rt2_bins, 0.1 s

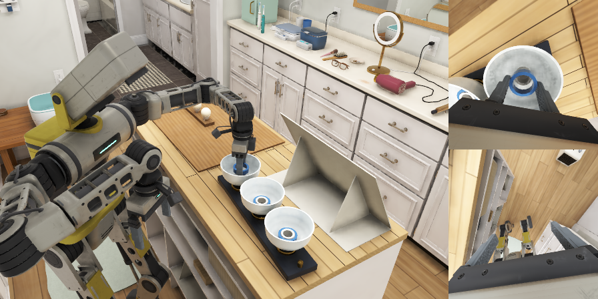R 360 -161 211, 0 0 -100, 0 -100 0, 110. L 415 285 113, 0 0 -100, -21 98 0, 52. Base. Camera 789 -708 881, -34 76 -55, 92 40 0

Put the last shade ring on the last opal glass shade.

0 128 128 128 128 128 128 0 128 128 125 128 128 128 159 128 128 128
